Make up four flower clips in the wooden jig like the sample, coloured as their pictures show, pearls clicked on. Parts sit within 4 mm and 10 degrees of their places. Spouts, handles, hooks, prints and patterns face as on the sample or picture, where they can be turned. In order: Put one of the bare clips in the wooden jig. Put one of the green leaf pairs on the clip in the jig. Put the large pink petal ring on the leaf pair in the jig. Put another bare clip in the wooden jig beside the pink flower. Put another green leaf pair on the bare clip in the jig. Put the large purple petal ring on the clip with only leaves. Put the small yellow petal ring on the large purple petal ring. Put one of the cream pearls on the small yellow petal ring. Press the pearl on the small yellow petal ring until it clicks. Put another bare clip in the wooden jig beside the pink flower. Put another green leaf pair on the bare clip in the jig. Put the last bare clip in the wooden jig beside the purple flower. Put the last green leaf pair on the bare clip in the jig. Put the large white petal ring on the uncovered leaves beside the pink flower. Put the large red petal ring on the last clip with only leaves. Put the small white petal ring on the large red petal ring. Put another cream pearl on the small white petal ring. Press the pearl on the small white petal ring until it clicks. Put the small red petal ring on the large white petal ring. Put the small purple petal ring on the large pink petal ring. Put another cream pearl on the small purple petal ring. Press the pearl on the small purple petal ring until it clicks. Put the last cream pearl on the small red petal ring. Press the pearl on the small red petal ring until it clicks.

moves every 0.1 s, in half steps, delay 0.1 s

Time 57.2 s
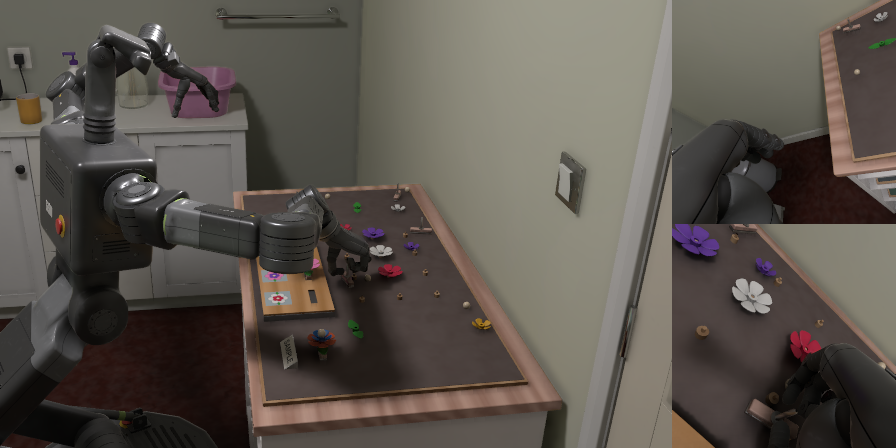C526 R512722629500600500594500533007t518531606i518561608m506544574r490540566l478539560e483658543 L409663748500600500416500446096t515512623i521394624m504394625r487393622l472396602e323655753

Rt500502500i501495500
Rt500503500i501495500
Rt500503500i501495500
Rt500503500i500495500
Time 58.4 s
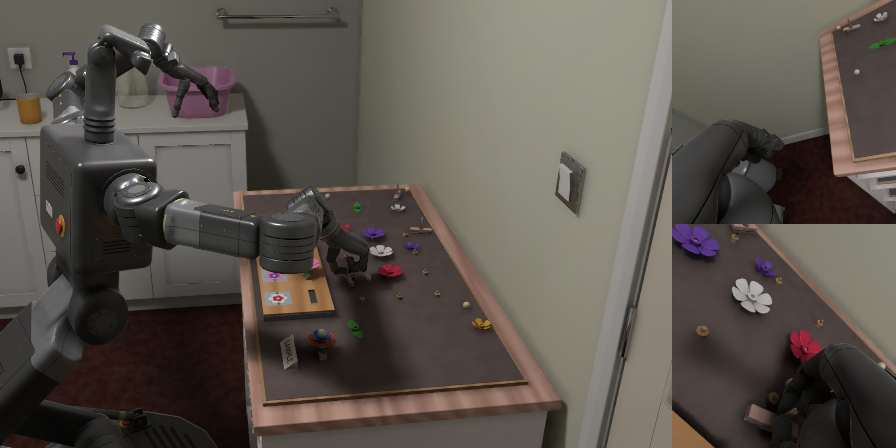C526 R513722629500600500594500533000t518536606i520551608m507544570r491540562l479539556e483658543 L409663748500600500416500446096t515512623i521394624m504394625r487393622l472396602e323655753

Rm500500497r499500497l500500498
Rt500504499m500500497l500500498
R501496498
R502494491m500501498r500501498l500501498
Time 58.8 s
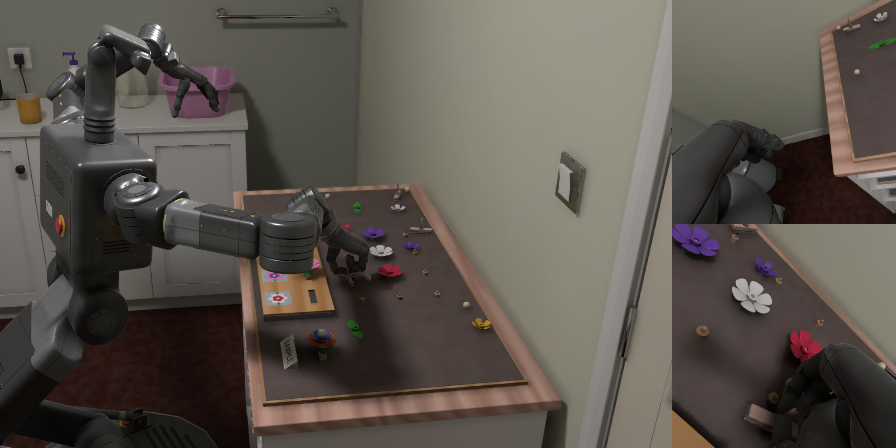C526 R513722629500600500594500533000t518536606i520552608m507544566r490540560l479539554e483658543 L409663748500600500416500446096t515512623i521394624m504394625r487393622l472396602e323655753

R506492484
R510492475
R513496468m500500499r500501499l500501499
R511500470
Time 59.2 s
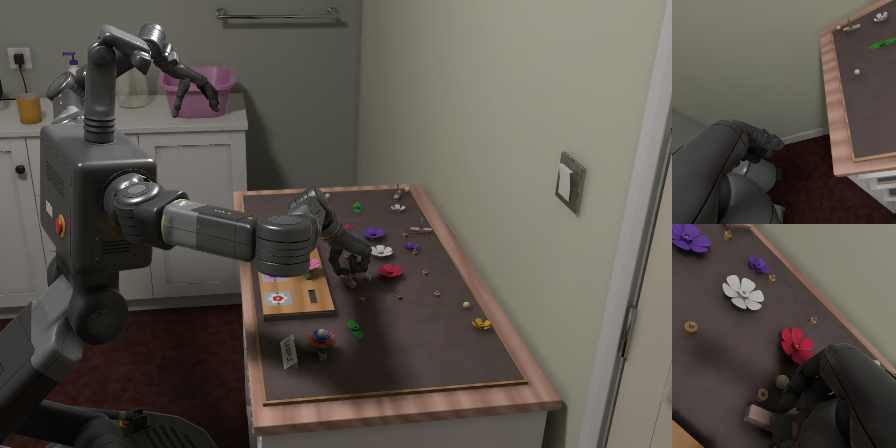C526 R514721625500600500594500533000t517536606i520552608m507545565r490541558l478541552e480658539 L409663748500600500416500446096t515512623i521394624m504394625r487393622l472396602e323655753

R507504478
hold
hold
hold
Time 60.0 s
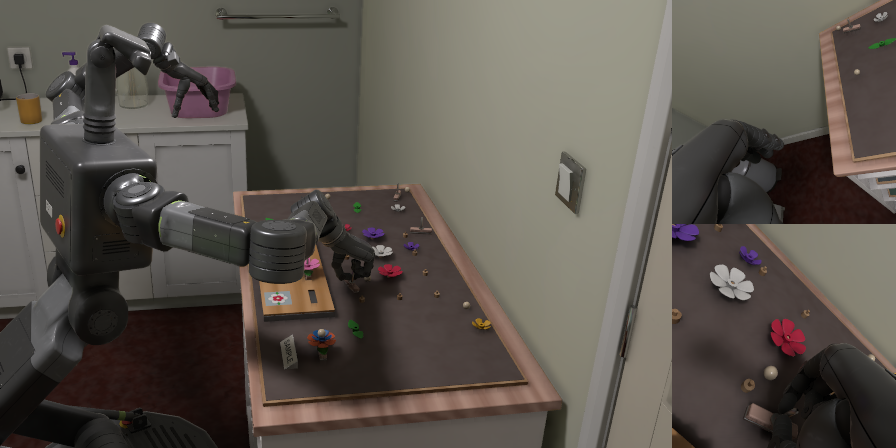C526 R515722622500600500594500533000t517535606i519552608m507544564r490542557l478541552e479659537 L409663748500600500416500446096t515512623i521394624m504394625r487393622l472396602e323655753

R502494491t500498500i500502500
R504492485t500497500i500503500
R506490482t500494500i499507500m500500502r500500501l500499501
R506490482t500490501i499512500m500499505r500498503l500499504
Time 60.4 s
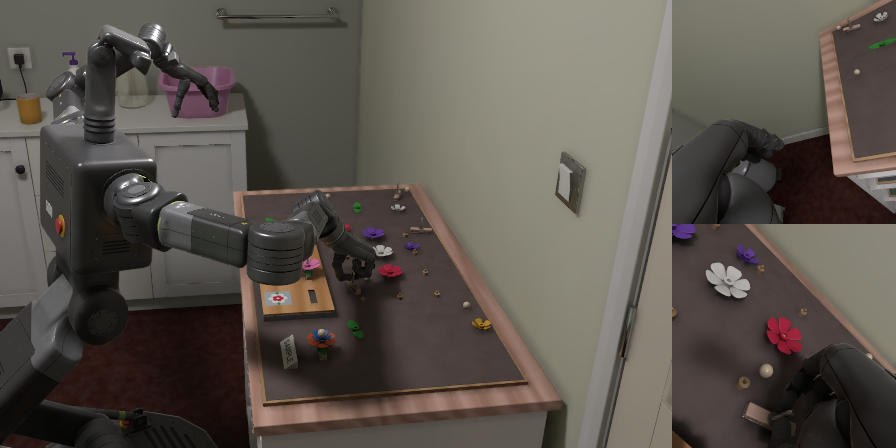C526 R516721620500600500594500533004t517532606i519556608m507544565r490542558l478541552e478659535 L409663748500600500416500446096t515512623i521394624m504394625r487393622l472396602e323655753

R503492489t500494501i499510500m500499507r500499506l500499503
Rt500499500m499500506
R500498498i499502499m499500504r500500504l501499503
hold
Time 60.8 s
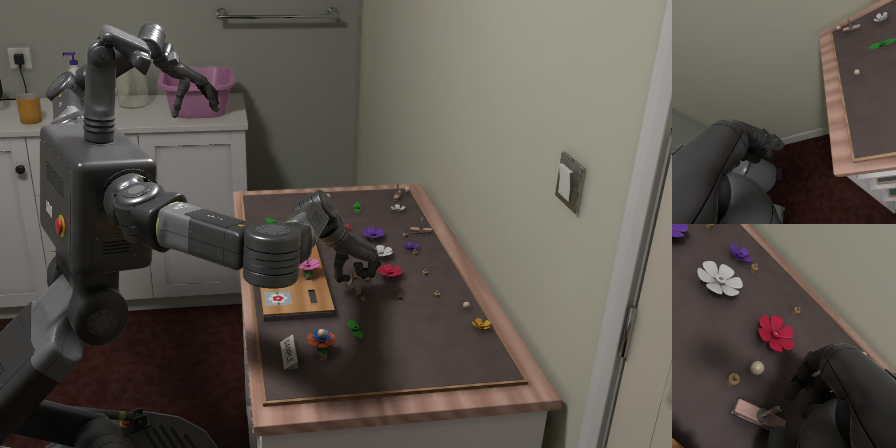C526 R517720619500600500594500533013t517527607i518566608m506544573r490540564l478540556e477659534 L409663748500600500416500446096t515512623i521394624m504394625r487393622l472396602e323655753

Rm500500501r500500502l501499503
Rm500500501
R498500500500498500500r500500501l500500502
R497504503500494500500
R497510505500490500500e501494504
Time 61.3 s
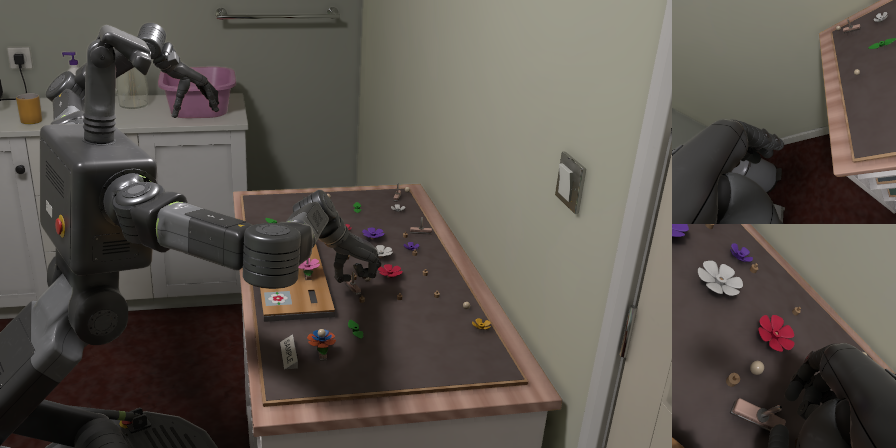C526 R517721619500600500594500534013t517527607i517567607m506543574r490540566l479539559e477659533 L409663748500600500416500446096t515512623i521394624m504394625r487393622l472396602e323655753

R496514507500488500500e500496502
R496514509500488500500
R494516508500488500500
R498512507500490500500
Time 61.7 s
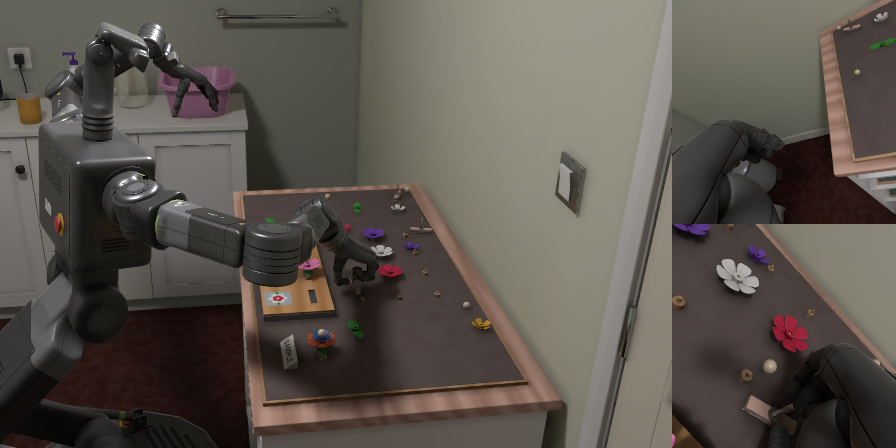C526 R516724621500600500591500542013t517527607i517567607m506543574r490540566l479539560e477659534 L408663748500600500416500446096t515512623i521394624m504394625r487393622l472396602e322654753

R499508504
R499508502
R498506500
R500504498
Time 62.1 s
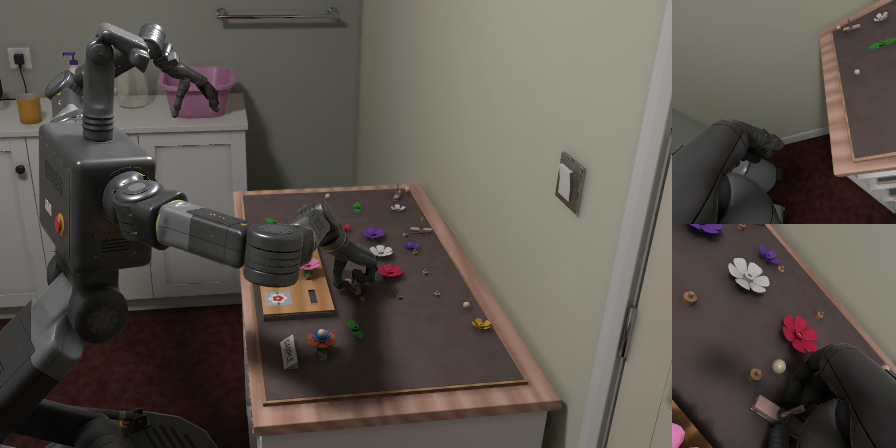C526 R516726621500600500590500544013t517527607i517567607m506543574r490540566l479539560e477660535 L408663748500600500416500446096t515512623i521394624m504394625r487393622l472396602e322654753

R500502498
hold
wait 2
Rt500505500i500495501
hold
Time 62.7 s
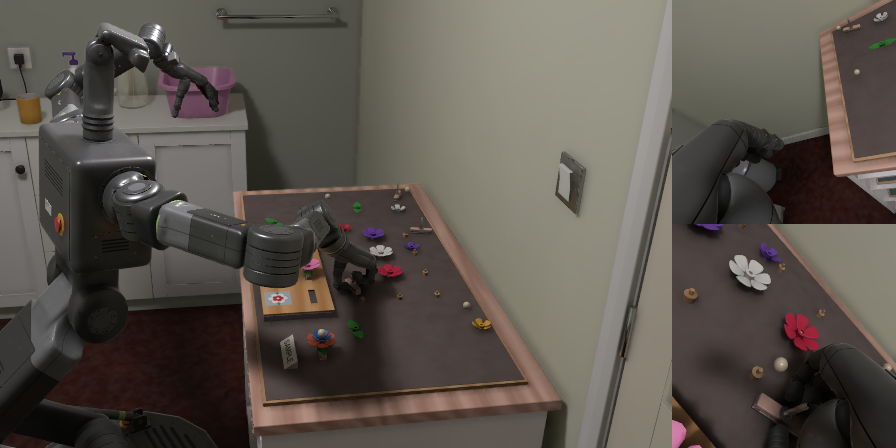C526 R516727621500600500590500544013t517527607i517567607m506543574r490540566l479539560e477660534 L409663748500600500416500446096t515512623i521394624m504394625r487393622l472396602e322654753

Ri500495500
Rt500502500i501494500
Ri501494500
Rt500502500i501494500
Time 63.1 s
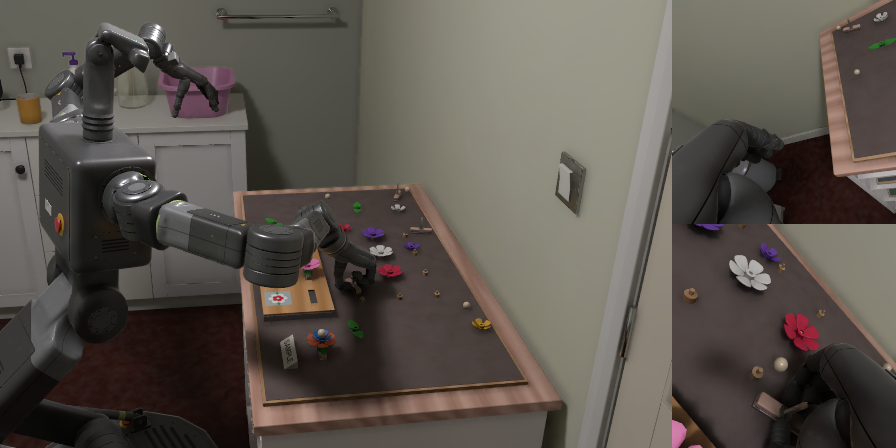C526 R516726621500600500590500544004t517532607i518560609m506543574r490540566l479539560e477660534 L409663748500600500416500446096t515512623i521394624m504394625r487393622l472396602e322654753

Rt500499500i500499499
Rt500501498i500498497m500500499r500500499l500500499
Rt501504497i501495497m500500497r500500497l501500497
Rt501506497i501494497
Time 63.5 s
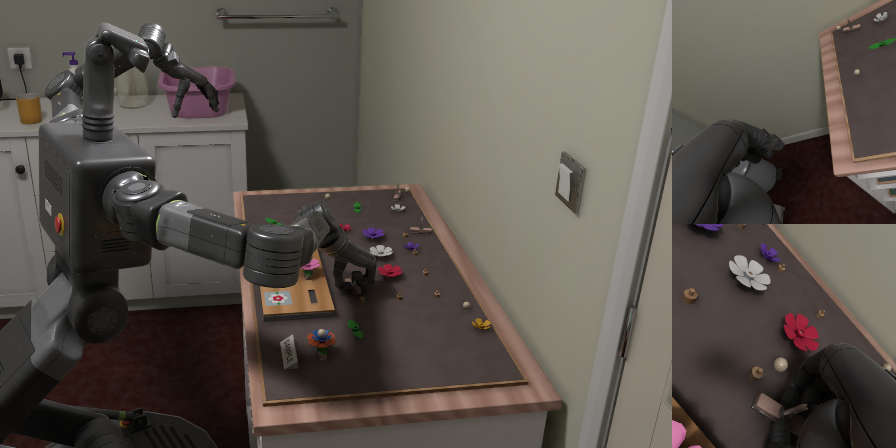C526 R516726621500600500590500544003t517532606i518557607m506543573r490540565l478539559e477660534 L409663748500600500416500446096t515512623i521394624m504394625r487393622l472396602e322654753

Rm500500497r500500497l501501497
Rt500505498i501493497m500500497r500500497l501501497
Rm500500497r500500497
Rm500500497r500500497l500500498
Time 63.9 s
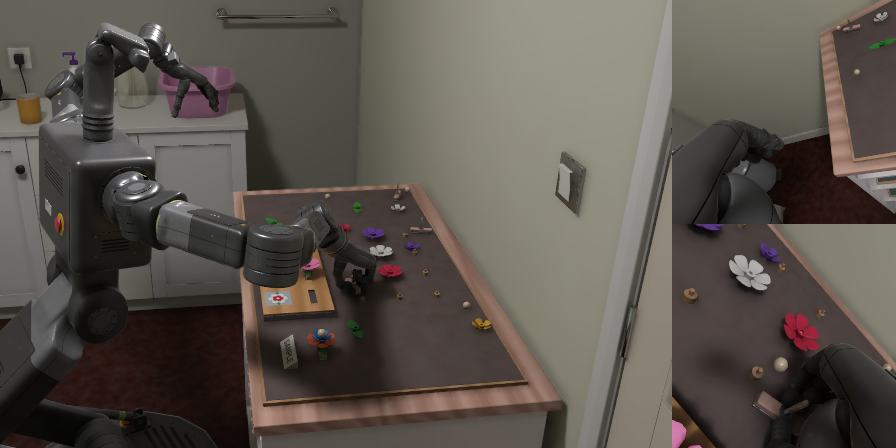C526 R516726621500600500590500544002t518534606i518557608m506543569r490540561l479540555e477660534 L409663748500600500416500446096t515512623i521394624m504394625r487393622l472396602e322654753

hold
R500496500m500500497r500501497l500500498
R500484500
R500468500m500500497l500501498
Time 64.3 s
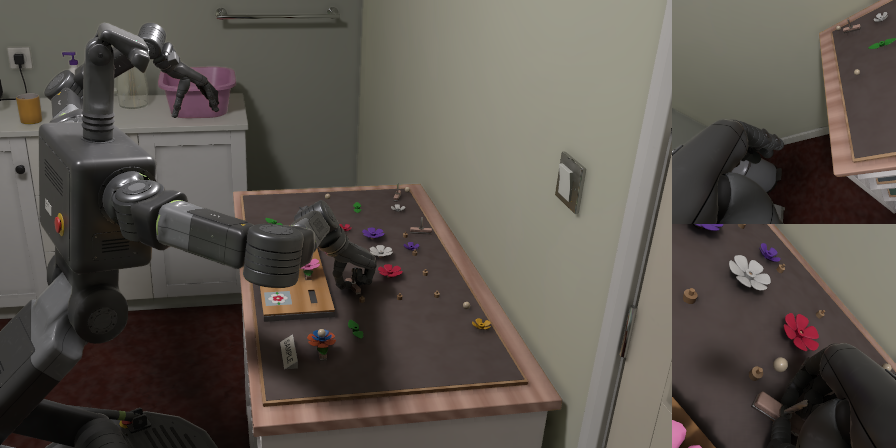C526 R516726621500600500590500544002t518534606i518557608m506544565r490541558l479540552e477660534 L409663748500600500416500446096t515512623i521394624m504394625r487393622l472396602e322654753

R498446500497504503500
R495428503493508506500m500501498r499501499l500501499
R482414521490512509500
R466412539488516509500e530452555 Le500500498
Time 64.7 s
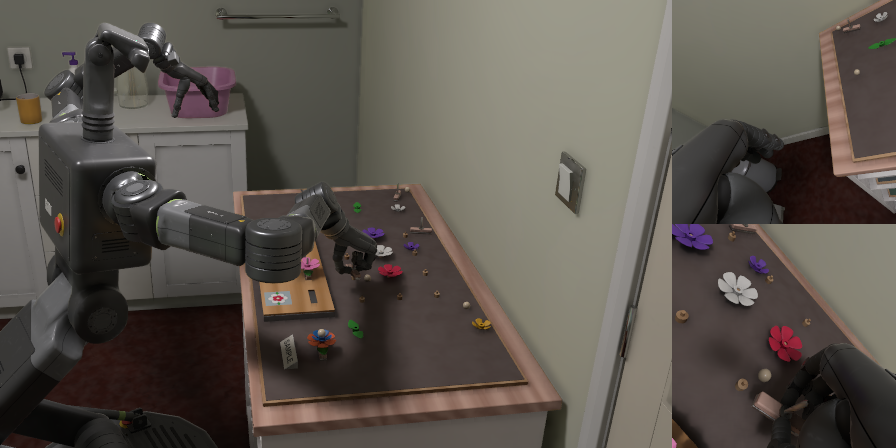C526 R514713622496600496592505540003t518534606i518557608m506544563r490542556l478541551e478656537 L409663748500600500416500446096t515512623i521394624m504394625r487393622l472396602e322654753

R445432561486518510500m500501500r500502499l500501500e541444583
R428456575486518510500e544448605
R419482583486518512500e541456618 Le500500498
R419498583486518512500e537466627
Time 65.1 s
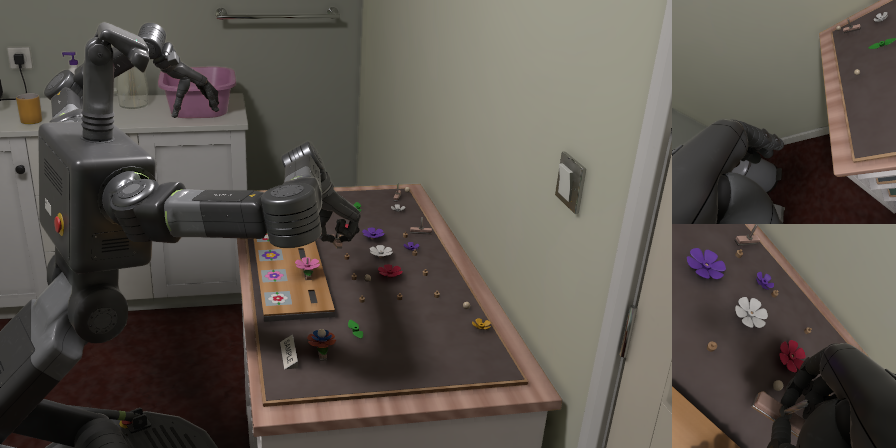C526 R501703636489599488595514527003t518534606i518557608m506545563r490543556l478542551e486646555 L408663748500600500416500446096t515512623i521394624m504394625r487393622l472396602e322654753

R422516579486518512500e527476627
R431532570488516509500
R449548552490514509500
R467556533492512508500
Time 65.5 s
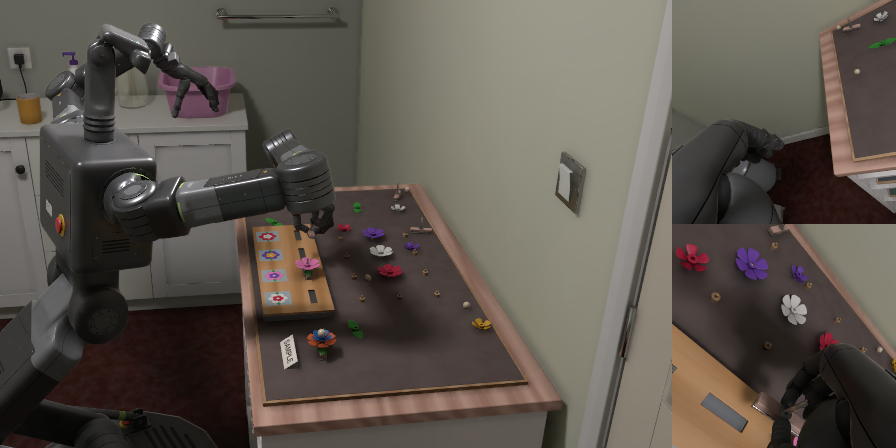C526 R487709650481596481596522515003t518534606i518557608m506545563r490543556l478542551e490643579 L408663748500600500416500446096t515512623i521394624m504394625r487393622l472396602e322654753

R485550514495508505500
R493536504497504503500
R498520499
hold
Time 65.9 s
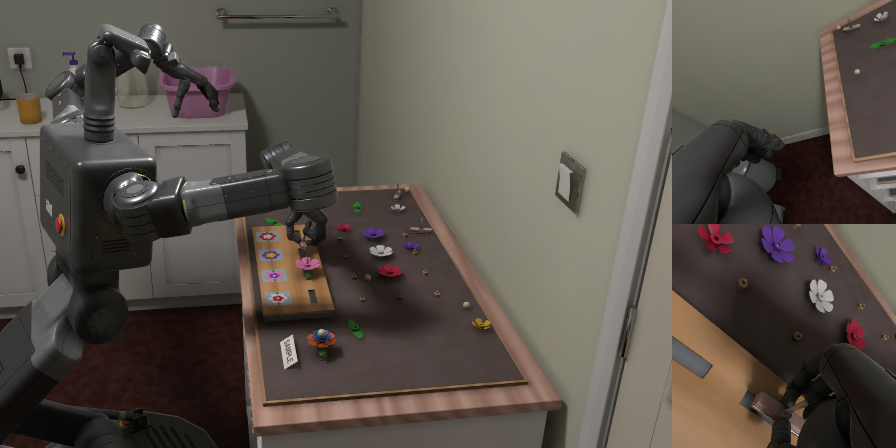C526 R485717652477595479596525510003t518534606i518557608m506545563r490543556l478542551e491647584 L409663748500600500416500446096t515512623i521394624m504394625r487393622l472396602e322654753

R500500498502500500500
hold
hold
R500500498
R499504496
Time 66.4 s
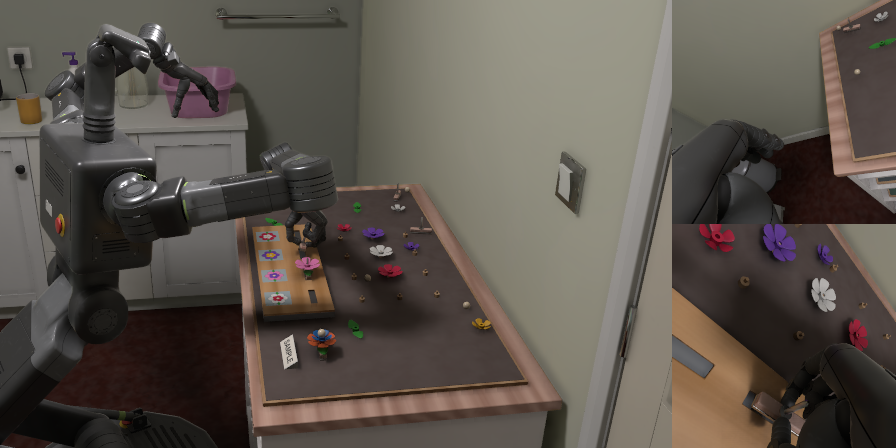C526 R485717652477595479596525510003t518534606i518557608m506545563r490543556l478542551e491647584 L408663748500600500416500446096t515512623i521394624m504394625r487393622l472396602e322654753

R499508496501500498500
R499510496501498498500
R499510496
R499508496
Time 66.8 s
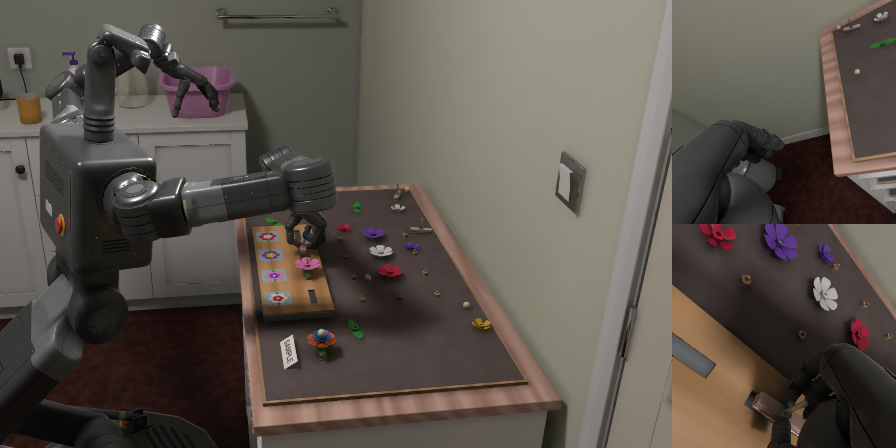C526 R485719652479596480596524511003t518534606i518557608m506545563r490543556l478542551e492649584 L408663748500600500416500446096t515512623i521394624m504394625r487393622l472396602e322654753

R501504498
R504500499501500498500
R502500500502498489500
R498500499504496481500
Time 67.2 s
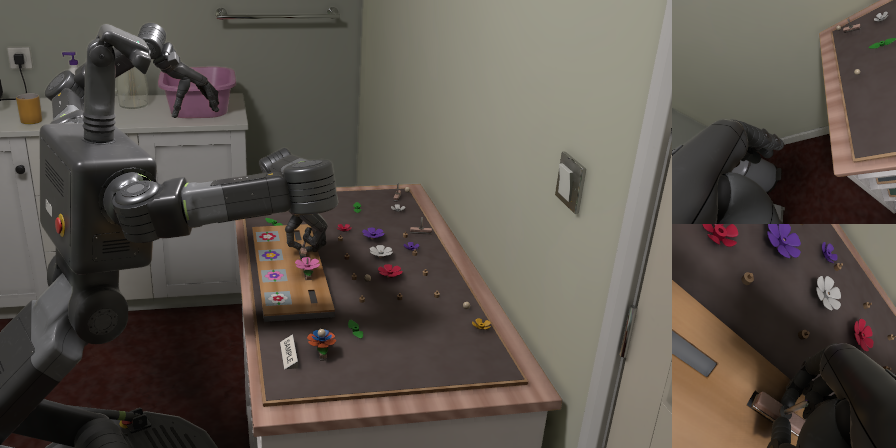C526 R486720652480596480597523511003t518534606i518557608m506545563r490543556l478542551e492649584 L409663748500600500416500446096t515512623i521394624m504394625r487393622l472396602e322654753

R495500497506496472500
R495500497505496468500
R496502499506496472500
R496500501506496482500
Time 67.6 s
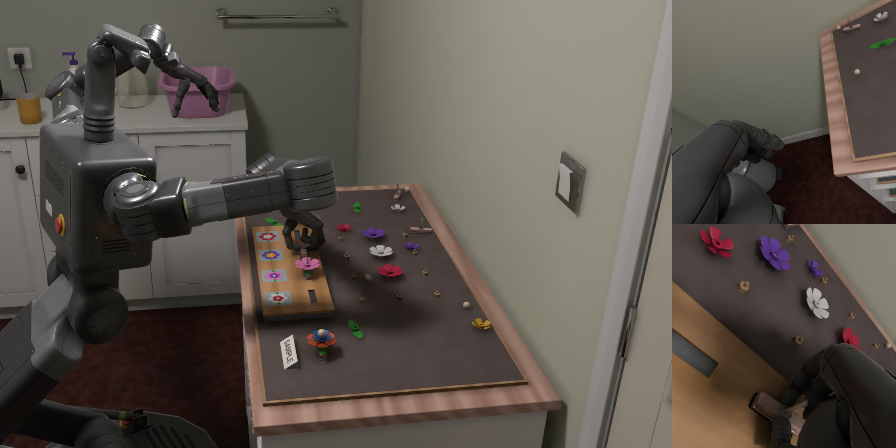C526 R486721652498598482599504515003t517534606i518557608m506545563r490543556l478542551e491648588 L408663748500600500416500446096t515512623i521394624m504394625r487393622l472396602e322654753

R496502501511498493500
R500504498516500500500
R499506494521500503500
R501506494523500503500
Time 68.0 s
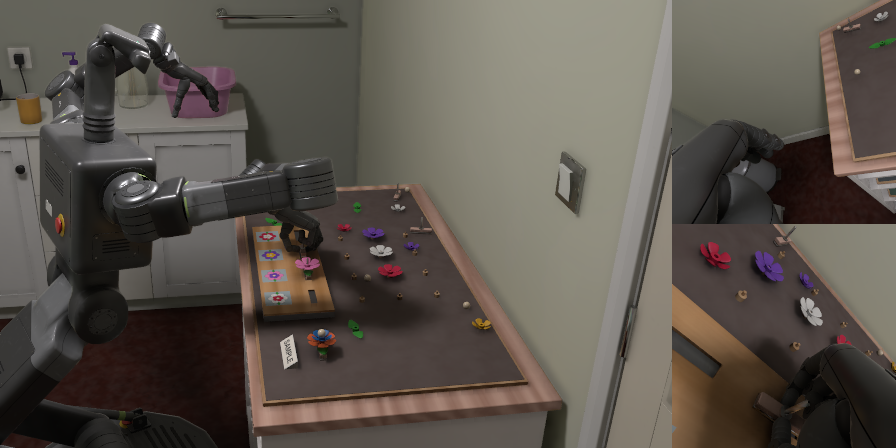C526 R486722653503600491599498516003t517534606i518557608m506545563r490543556l478542551e492650584 L408663748500600500416500446096t515512623i521394624m504394625r487393622l472396602e322654753

R499504494517500502500
hold
R500500498502500501500
hold
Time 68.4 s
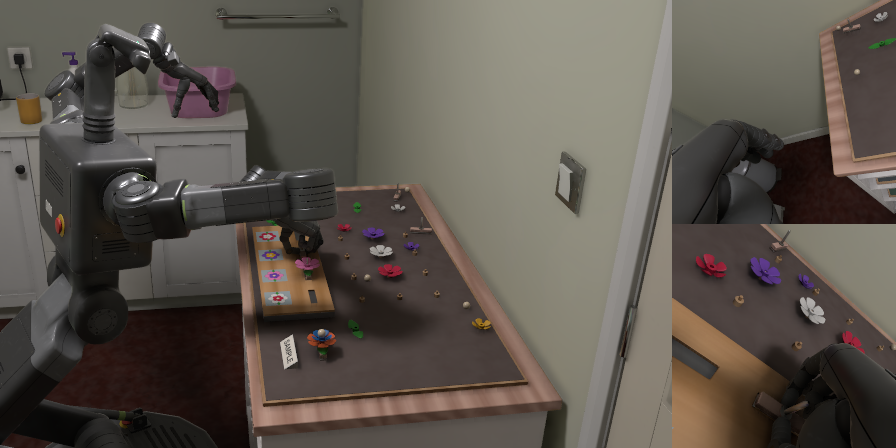C526 R486722653502600500599498516003t517534606i518557608m506545563r490543556l478542551e492651580 L408663748500600500416500446096t515512623i521394624m504394625r487393622l472396602e322654753

R500500498
Rt500503499i501496498
Rt500501500i500499500
R500498498t500499500i500501500
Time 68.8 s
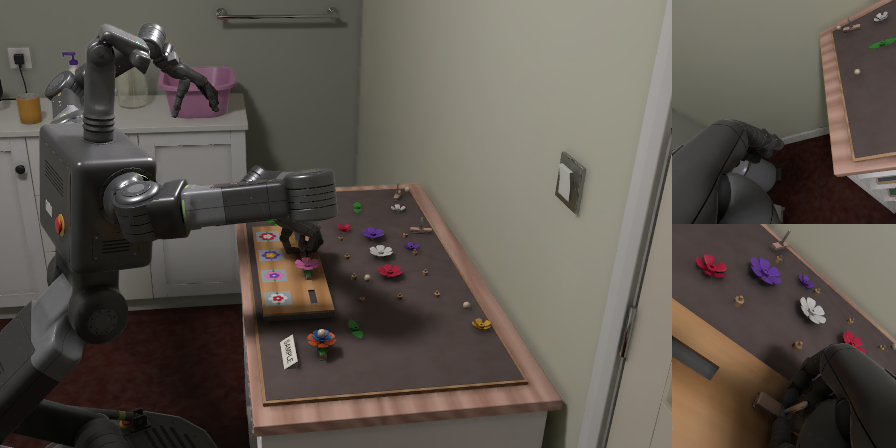C526 R486722653502600501599498516003t517533607i518557608m506545563r490543556l478542551e492651580 L408663748500600500416500446096t515512623i521394624m504394625r487393622l472396602e322654753

Rt500498500i500502500
Rt500497500i500502500
Rt500497500i499503500
Rt500496500i499507500m500499503r500498502l500499502
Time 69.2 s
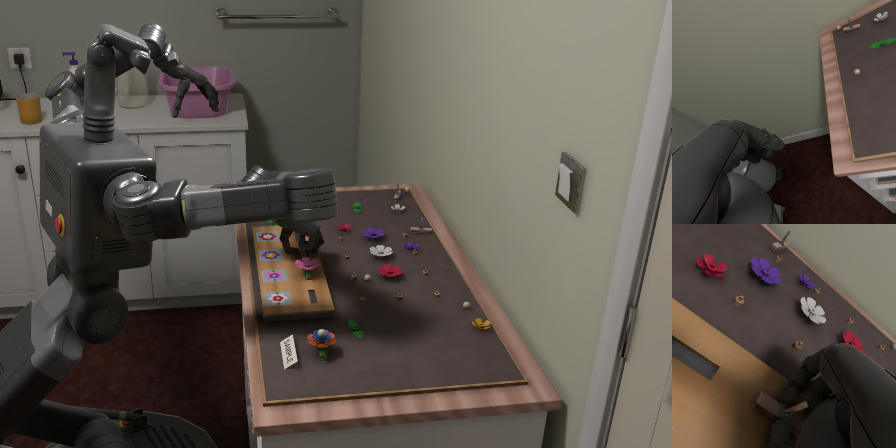C526 R486722653502600501599498516008t517530607i518560608m506545563r490543556l478542551e492651580 L408663748500600500416500446096t515512623i521394624m504394625r487393622l472396602e322654753

Rt500499500m500498507r500499504l501498503
Ri499505500m500498507r500498507l501498506
Ri500501500m500500506l500499504
R501498496i500499500m500500505r500500503
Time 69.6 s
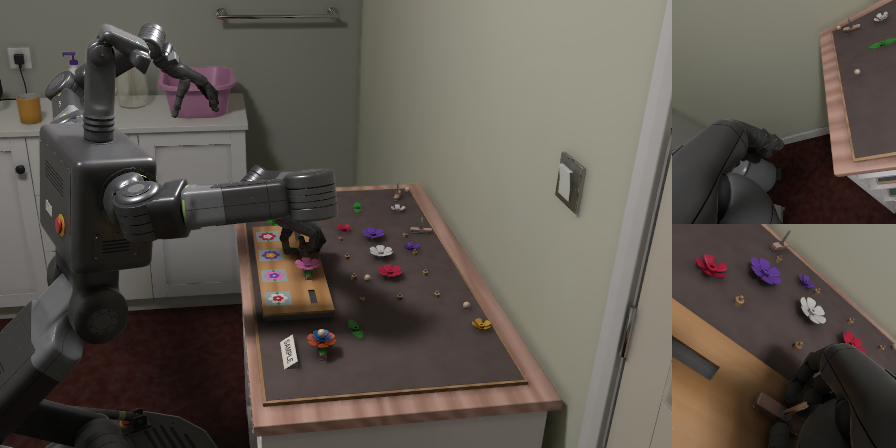C526 R486722653502600501599498516011t517529607i517566608m506543571r490541562l478540556e492651580 L408663748500600500416500446096t515512623i521394624m504394625r487393622l472396602e322654753

Rr500500502l500500502
Rm500500502r500500502
hold
Rr500500502l501500501
Rt500499500i500500499r500499501
R500486498
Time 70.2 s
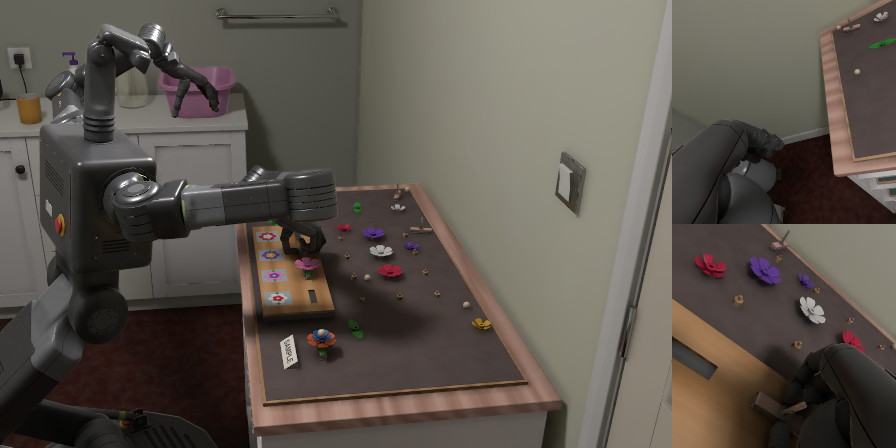C526 R486722652502600501599498516010t517529607i517565608m506543574r490541566l479539559e492651580 L408663748500600500416500446096t515512623i521394624m504394625r487393622l472396602e322654753

R500472498l500500501e496480499
R497448503500494500500e494464491
R492432510500488500500
R484426535500482500500
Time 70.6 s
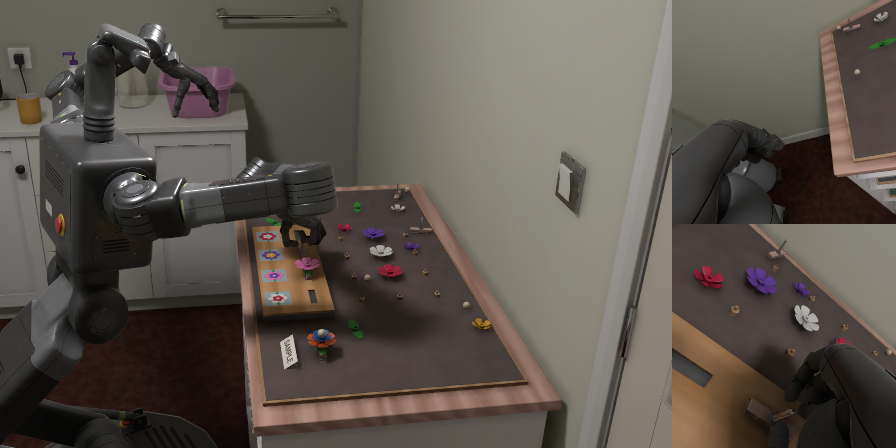C526 R485714654502600501598498519011t517528607i517565607m506543574r490540566l479539560e491646578 L409663748500600500416500446096t515512623i521394624m504394625r487393622l472396602e322654753

R472432562500476500500
R462448590500472500500
R457468601498470500500
R454486606500472502500
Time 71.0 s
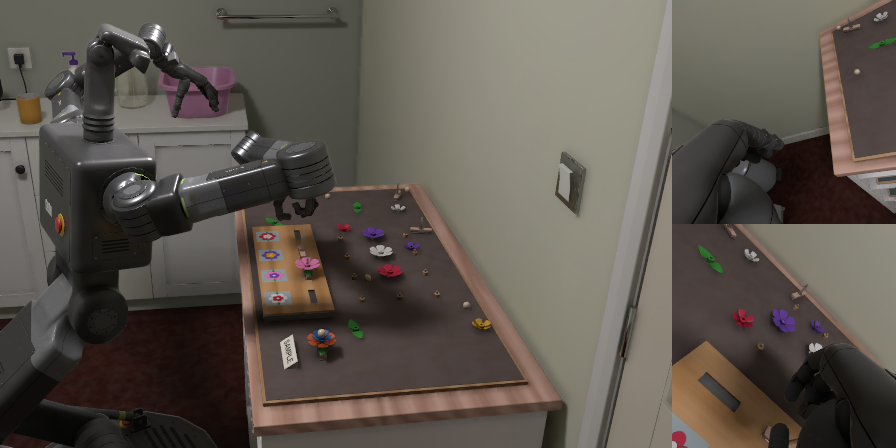C526 R479704669502600500593498536011t517528607i517565607m506543574r490540566l479539560e489640590 L408663748500600500416500446096t515512623i521394624m504394625r487393622l472396602e322654753

R454496606500472502500
R453506604500472502500
R455516602500472500500e476506588
R461534592502472500500e478522579
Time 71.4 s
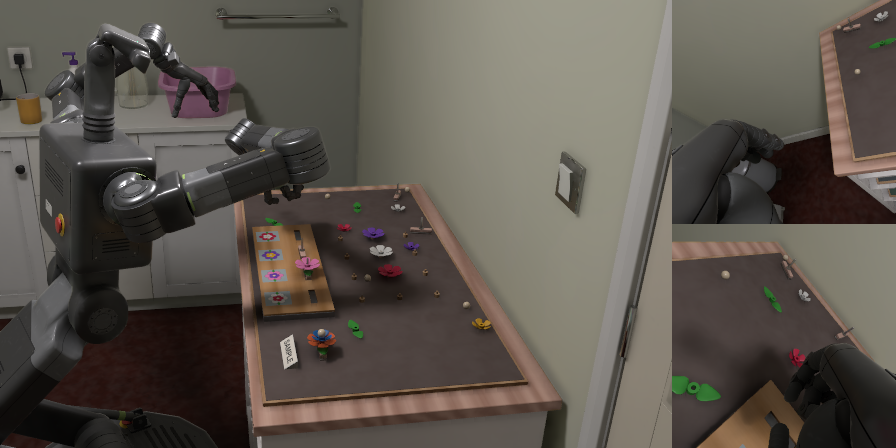C526 R469705691500600499584500553011t517528607i517565607m506543574r490540566l479539560e485641609 L408663748500600500416500446096t515512623i521394624m504394625r487393622l472396602e322654753

R467552576502472500500e483532564
R479566548502476501500e493546541
R490566525502480501500
R498558507502488500500
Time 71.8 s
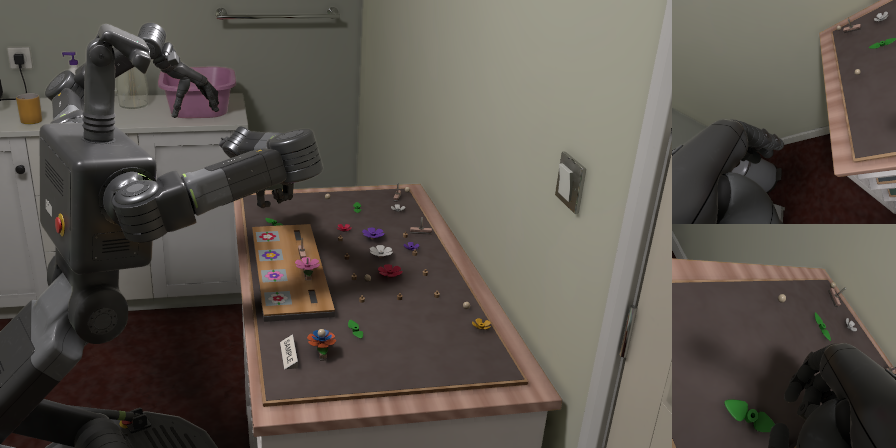C526 R464716703500600500574500567011t517528607i517565607m506543574r490540566l479539560e483648618 L408664748500600500416500446096t515512623i521394624m504394625r487393622l472396602e323655753

R500542498502494500500
R499524496
R499508496500498500500
hold
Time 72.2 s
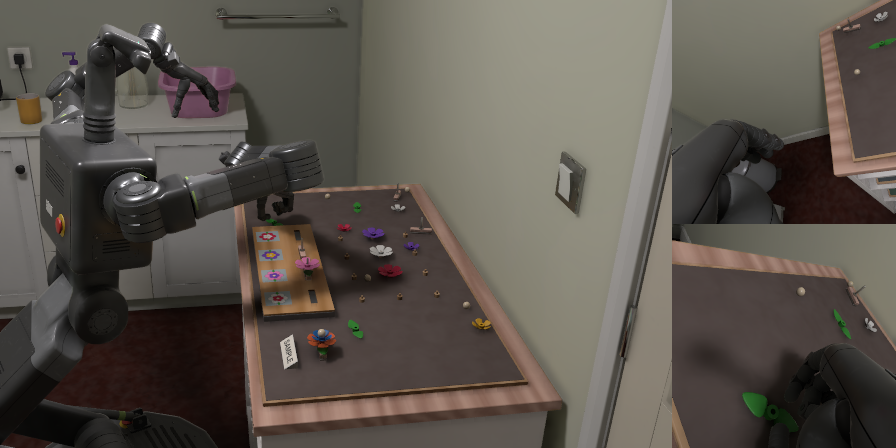C526 R464722703500600500572500569011t517528607i517565607m506543574r490540566l479539560e484652618 L408663748500600500416500446096t515512623i521394624m504394625r487393622l472396602e322655753

hold
hold
R502508501
R505518505
R503522505
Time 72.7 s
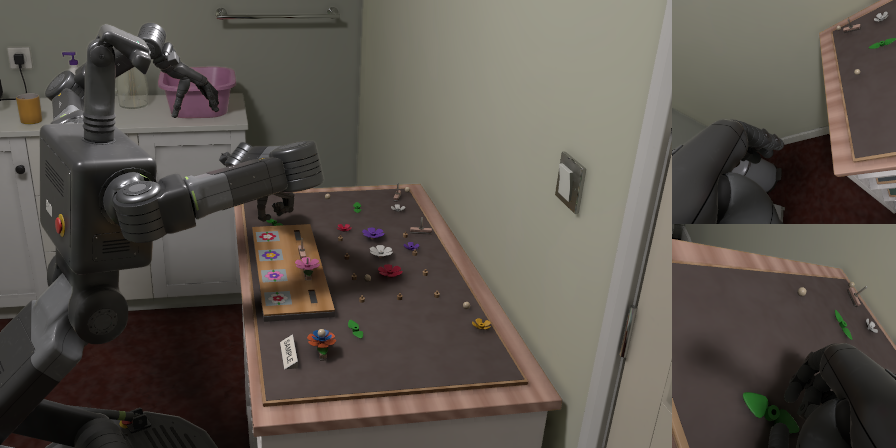C526 R465724703500600500572500570011t517528607i517565607m506543574r490540566l479539560e484653619 L408663748500600500416500446096t515512623i521394624m504394625r487393622l472396602e322655753

R503518503
R500514502
R500510500
R500504498
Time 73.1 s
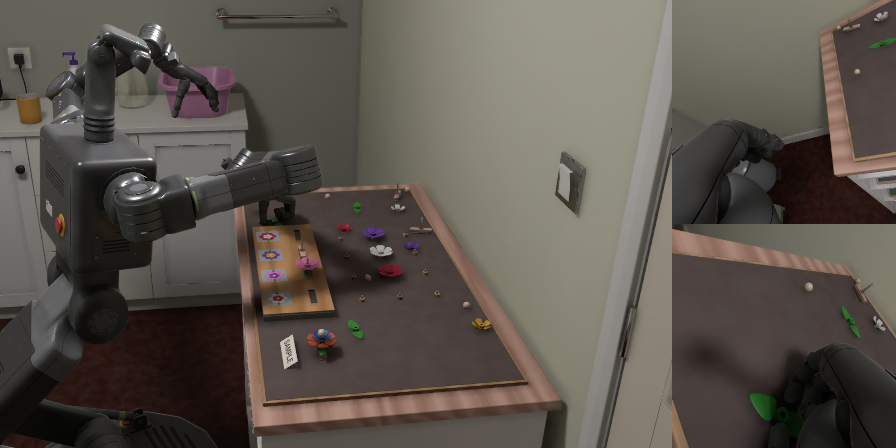C526 R465728704500600500572500569011t517528607i517565607m506543574r490540566l479539560e484655620 L408663748500600500416500446096t515512623i521394624m504394625r487393622l472396602e323655753

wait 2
Rt500503500i500498501
Rt500505500i500496501
Ri500495500
Ri501495500
